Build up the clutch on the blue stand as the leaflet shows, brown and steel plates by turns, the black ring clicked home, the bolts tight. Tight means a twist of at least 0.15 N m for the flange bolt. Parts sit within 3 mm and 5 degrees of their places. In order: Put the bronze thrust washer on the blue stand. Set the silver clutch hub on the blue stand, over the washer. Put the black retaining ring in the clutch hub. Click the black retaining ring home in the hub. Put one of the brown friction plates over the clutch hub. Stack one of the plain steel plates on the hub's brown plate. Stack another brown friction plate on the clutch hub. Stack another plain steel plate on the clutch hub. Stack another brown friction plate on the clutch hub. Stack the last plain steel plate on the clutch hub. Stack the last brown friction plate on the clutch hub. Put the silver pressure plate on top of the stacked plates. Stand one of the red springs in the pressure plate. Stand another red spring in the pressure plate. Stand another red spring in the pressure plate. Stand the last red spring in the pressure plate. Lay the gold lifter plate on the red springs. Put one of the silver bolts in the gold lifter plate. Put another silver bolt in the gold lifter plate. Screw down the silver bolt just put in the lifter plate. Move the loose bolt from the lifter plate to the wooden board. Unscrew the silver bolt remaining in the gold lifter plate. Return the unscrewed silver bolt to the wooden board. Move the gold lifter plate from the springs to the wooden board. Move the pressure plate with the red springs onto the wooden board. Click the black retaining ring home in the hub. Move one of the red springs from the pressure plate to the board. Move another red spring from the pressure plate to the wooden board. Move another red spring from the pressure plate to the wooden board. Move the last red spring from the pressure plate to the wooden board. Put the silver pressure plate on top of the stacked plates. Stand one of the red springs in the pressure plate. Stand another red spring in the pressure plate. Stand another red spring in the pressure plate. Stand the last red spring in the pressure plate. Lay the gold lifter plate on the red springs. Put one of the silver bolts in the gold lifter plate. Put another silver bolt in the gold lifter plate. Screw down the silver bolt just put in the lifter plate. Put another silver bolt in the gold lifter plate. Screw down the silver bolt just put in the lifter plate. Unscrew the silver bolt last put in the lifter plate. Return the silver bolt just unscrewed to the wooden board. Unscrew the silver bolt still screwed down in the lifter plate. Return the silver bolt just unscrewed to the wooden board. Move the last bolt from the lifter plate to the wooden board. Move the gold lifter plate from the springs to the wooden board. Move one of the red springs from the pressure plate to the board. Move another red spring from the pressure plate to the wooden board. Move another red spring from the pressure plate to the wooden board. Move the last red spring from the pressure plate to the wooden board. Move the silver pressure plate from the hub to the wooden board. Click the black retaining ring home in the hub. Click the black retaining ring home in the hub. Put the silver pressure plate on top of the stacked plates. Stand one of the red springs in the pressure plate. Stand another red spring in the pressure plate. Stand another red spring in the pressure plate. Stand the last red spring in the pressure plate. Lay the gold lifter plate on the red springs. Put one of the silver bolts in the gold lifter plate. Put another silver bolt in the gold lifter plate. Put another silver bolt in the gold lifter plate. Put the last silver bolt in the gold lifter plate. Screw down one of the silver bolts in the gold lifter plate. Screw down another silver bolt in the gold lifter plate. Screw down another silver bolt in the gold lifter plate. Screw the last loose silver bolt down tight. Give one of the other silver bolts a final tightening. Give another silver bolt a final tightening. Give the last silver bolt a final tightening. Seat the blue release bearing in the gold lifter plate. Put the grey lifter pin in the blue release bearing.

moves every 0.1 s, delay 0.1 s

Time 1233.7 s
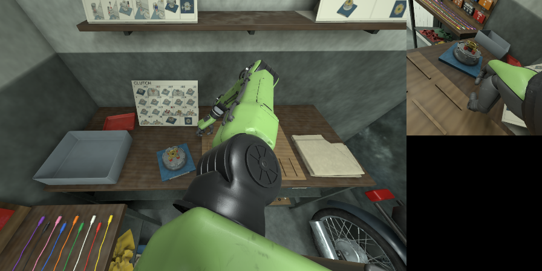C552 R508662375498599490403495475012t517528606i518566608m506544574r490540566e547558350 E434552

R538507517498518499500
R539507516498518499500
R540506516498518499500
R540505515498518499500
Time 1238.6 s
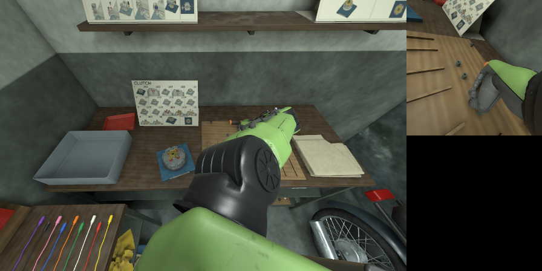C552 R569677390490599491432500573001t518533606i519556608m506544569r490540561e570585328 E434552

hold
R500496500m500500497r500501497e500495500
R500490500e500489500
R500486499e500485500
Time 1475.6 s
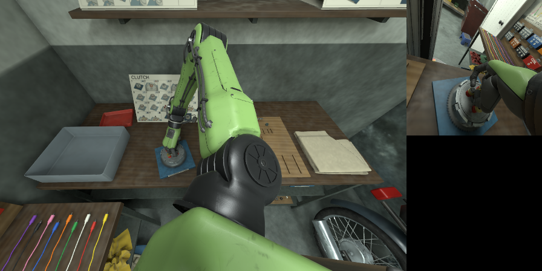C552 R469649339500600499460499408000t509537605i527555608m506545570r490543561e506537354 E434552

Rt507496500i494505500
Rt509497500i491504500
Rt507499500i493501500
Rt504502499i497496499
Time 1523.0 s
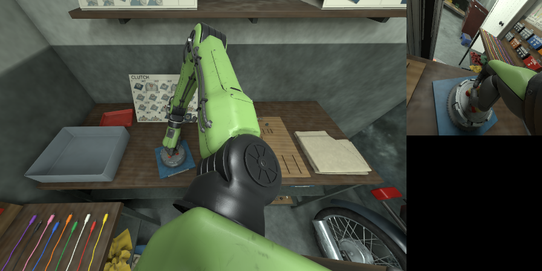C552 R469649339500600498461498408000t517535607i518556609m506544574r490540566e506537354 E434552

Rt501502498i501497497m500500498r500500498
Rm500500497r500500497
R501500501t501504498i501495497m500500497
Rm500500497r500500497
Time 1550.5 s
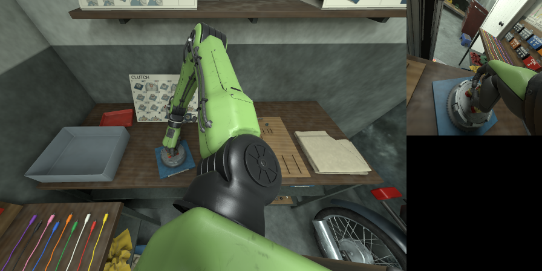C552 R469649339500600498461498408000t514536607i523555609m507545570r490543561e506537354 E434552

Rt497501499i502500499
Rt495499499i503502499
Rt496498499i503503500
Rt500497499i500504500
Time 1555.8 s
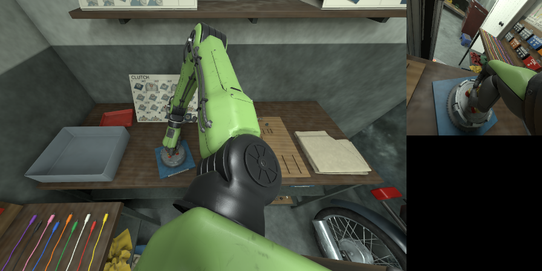C552 R469649339500600498461498408001t518535607i519556608m507545570r490543561e506537354 E434552

Rt498508497i503493497
Rt497508497
Rt498508497i502493497
Rt499508497
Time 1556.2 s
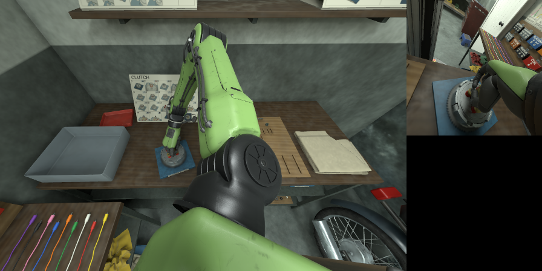C552 R469648339500600498461498408000t515536607i522555608m507545570r490543561e506537354 E434552

Ri500493497
Rt497502499i502499500
Rt495499499i503502500
hold
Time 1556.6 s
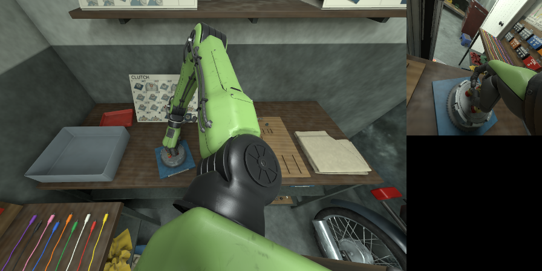C552 R469649339500600498461498408000t512537607i526553608m507545570r490543561e506537354 E434552

Rt499497500i501504500
Rt505497500i496505500
Rt509497500i492504500
Rt510498500i492503500
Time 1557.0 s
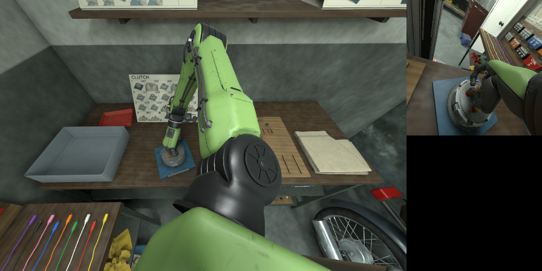C552 R469649339500600498461498408001t510535606i526558608m507545570r490543561e506537354 E434552

Rt506500499i495499499
Rt503503499i499495499
Rt500507498i500491498
Rt499507498i501491498
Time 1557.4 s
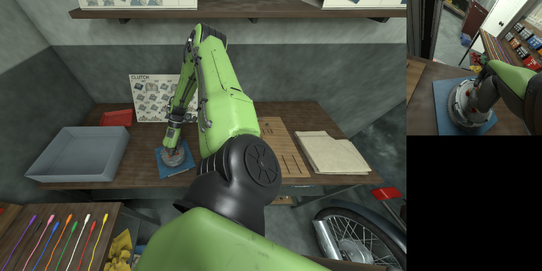C552 R469649339500600498461498408002t519534606i519559608m507545570r490543561e506537354 E434552

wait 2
Rt498507497
hold
Ri502493497
hold
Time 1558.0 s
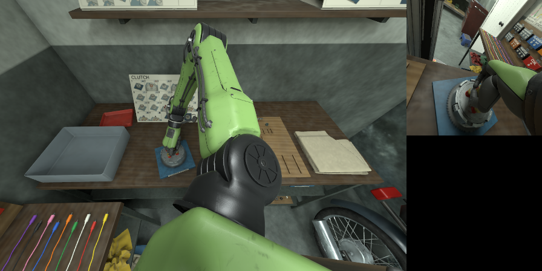C552 R469648339500600498461498408000t518535607i519556609m507545570r490543561e506537354 E434552

Rt499507497
hold
Rt500507497i501494497
Rt499504498i501497498
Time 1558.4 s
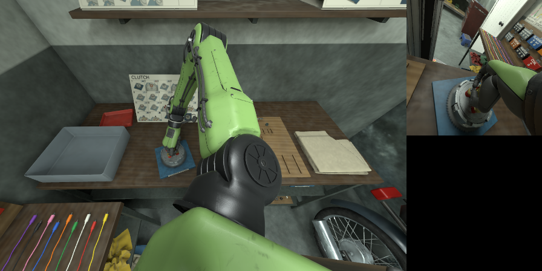C552 R468648339500600498461498408000t517535607i520556609m507545570r490543561e506537354 E434552

Rt499500498i502502499
Rt498498499i502504500
Ri501504500
Rt500498500i499503500
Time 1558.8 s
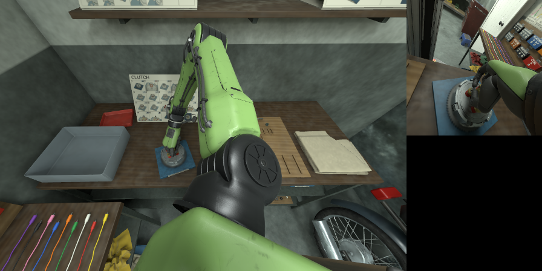C552 R469649339500600498461498408001t515535606i522557608m507545570r490543561e506537354 E434552

Rt502499500i497501500
Rt503499500
Rt499500500i501500500
Rt500499501i500501500m500499503r500499503
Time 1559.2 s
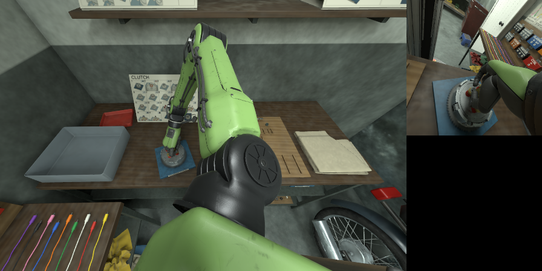C552 R469649339500600498461498408004t516533606i520560608m507545570r490543561e506537354 E434552

Rt501499501i498502500m499499504r500499504
Rr500498504
R500499500500504500500t501500500i498500499m500500502r500499503
R500499500499511500500
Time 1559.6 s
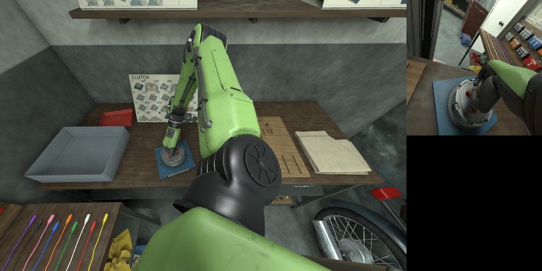C552 R469649339500600498461498408005t517532607i519562608m506544573r490541565e506537354 E434552

R501500500498515500500
R501500501498516499500
R500500501497516499500
R499500500497516499500
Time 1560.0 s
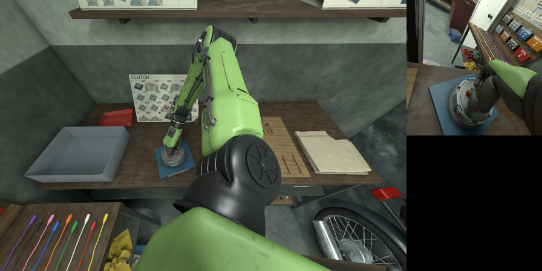C552 R469649339500600496444496418005t517533606i518561607m506544574r490541566e513539355 E434552

R500500500497512500500
R500499500499505500500
R500500500
Rt500501500
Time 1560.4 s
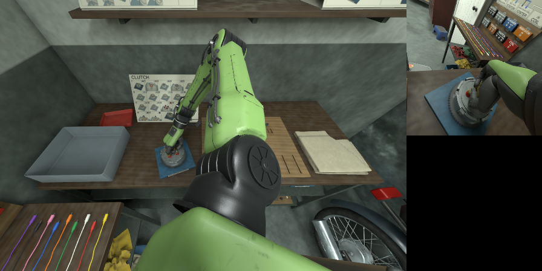C552 R469649339500600492431494428005t517533606i518561607m507544574r490541566e519541355 E434552

Rt500505500i500495500
hold
hold
Rt500497500i500495500
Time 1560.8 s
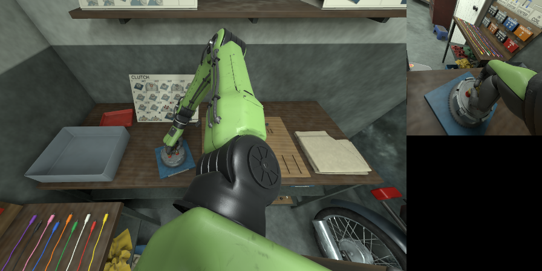C552 R469649340500600492431494428000t517536607i518558608m507544574r490541566e519541355 E434552

hold
Rt500499499i500499499
Rt501504497i501497497m500500498r500500498
Rt501507497i501495496m500500497r500500497
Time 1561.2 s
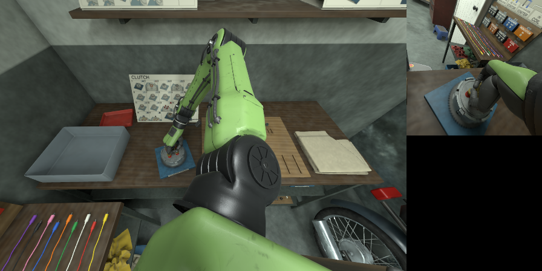C552 R469649340500600492431494428001t517534606i519555608m507544574r490541566e519541355 E434552

Rt501506497m500500497r500500497
Rt501507497i502493496m500500497r500500497
Rm500500497r500500497
Ri501492496m500500497r500500497
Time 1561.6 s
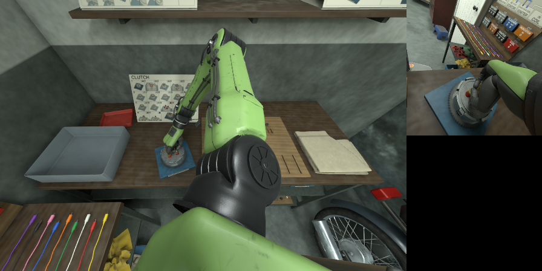C552 R469649340500600492431494428000t518535606i519556607m507544571r490541563e519541355 E434552

R501499499501496500500t500507497m500500497r500500497
R501500499503489501500m500500497r500501497
R500500499503484501500
R500500499503483501500m500500497r500501498
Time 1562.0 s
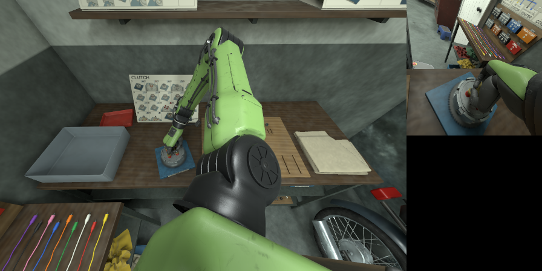C552 R469649339500600494436496423000t518536606i519556608m507544567r490541559e517540355 E434552

R500500499502483501500
R501500499502482500500m500501498r500501498
R501500499501482500500
R500500499501483500500
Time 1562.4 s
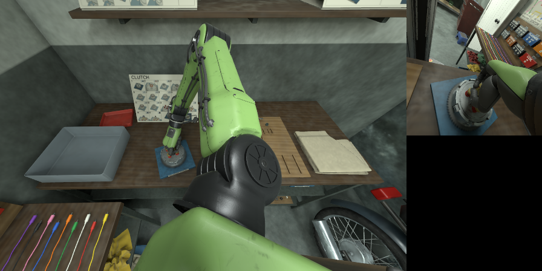C552 R469648339500600497459498409000t518536606i519556608m507544564r490542557e507537354 E434552

R501500500500483501500
R501500500499483501500
R501500500499483504500
R501500500498484507500m500500499
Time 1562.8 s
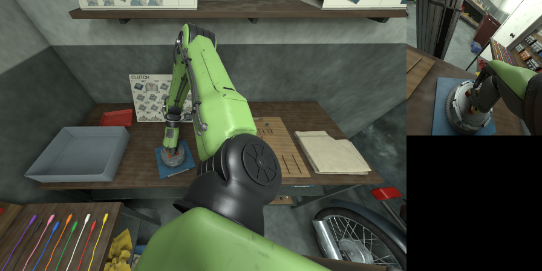C552 R469648339499600497483497401000t518536606i519556608m507545563r490543556e498537353 E434552

R502500500498488507500t500503498i501496498
Rt500499500i500501500m500500501
Rt500498500i500502500m500500501
R500500500t500497500i499503500
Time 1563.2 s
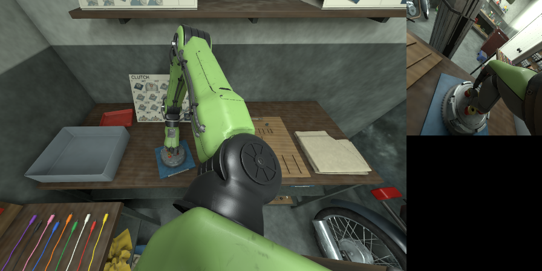C552 R469648339492599494501494400000t517536606i519556608m507545563r490543556e496537352 E434552

Ri499505500m500500501r500500501
Rm500499505r500499505
Rm500500506r500497506
Rm500500506r500498507
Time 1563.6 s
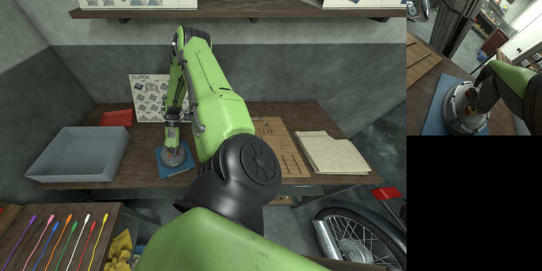C552 R469648339492600494501494400005t517533606i518561608m507544565r490542557e496537352 E434552

Rm500500505r500499505
Rm499500502r500500504
Rm499500502
Rm500500502
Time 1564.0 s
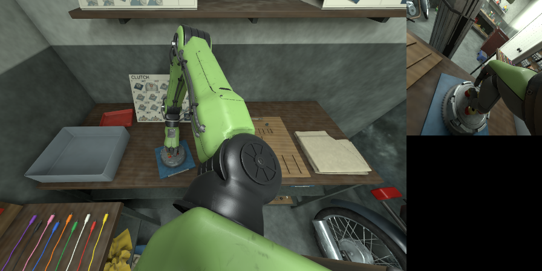C552 R469648339492600494501494400005t517533606i518562608m506544572r490540565e496537352 E434552

hold
R500500500501504497500
R499500500502510493500m500500501
R499500499502515493500
R500500499502516496500
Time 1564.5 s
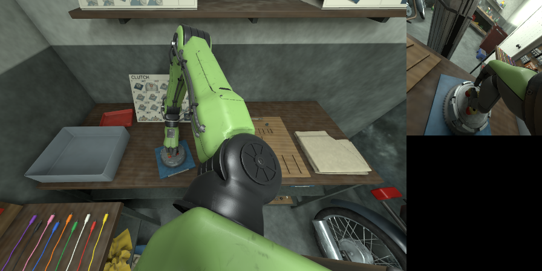C552 R469649339497600496493495400005t517533606i518562608m507544574r490540566e495537352 E434552

R500500500501516498500
R500499501501516499500
R500500501500516500500
R500500500500516500500
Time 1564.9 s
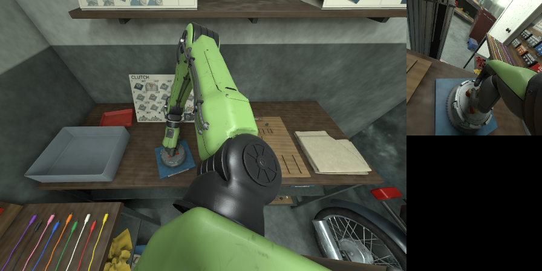C552 R469649339501600498469498405005t517533606i518562608m506544574r490540566e502537353 E434552

R500500500499516500500
R500499500498516500500
R500500501498516499500
R500500501497515499500
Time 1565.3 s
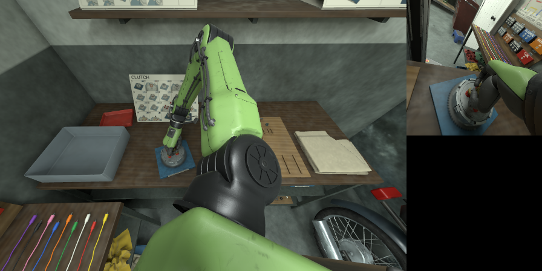C552 R469649339500600496447497415005t517533606i518562608m506544574r490540566e512538355 E434552

R500500500497515499500
R500500500496516499500
R500500501496516499500
R501500501495515499500
